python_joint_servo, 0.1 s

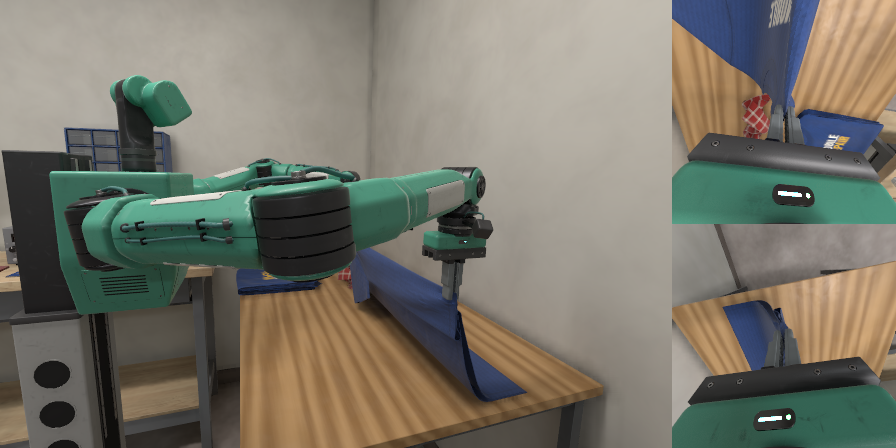R joints 99 48 -92 79 -85 96 -59, 678 -357 251, -1 0 -100, -100 0 1, 4. L joints 110 40 -110 83 106 -86 -51, 674 274 252, 0 0 -100, -100 0 0, 4. Torso joints 621. Base. Camera 293 -864 477, 28 95 -15, 96 -28 1
right.servo_j([1.723, 0.835, -1.600, 1.385, -1.481, 1.674, -1.021])
right.gripper.move(0.004)
left.servo_j([1.928, 0.698, -1.923, 1.441, 1.855, -1.492, -0.887])
left.gripper.move(0.004)
torso.move(0.621)
base.move(0.000, 0.000, 0.000)

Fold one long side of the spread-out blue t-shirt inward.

right.servo_j([1.736, 0.808, -1.595, 1.335, -1.482, 1.688, -1.043])
right.gripper.move(0.002)
left.servo_j([1.930, 0.674, -1.911, 1.386, 1.861, -1.514, -0.914])
left.gripper.move(0.000)
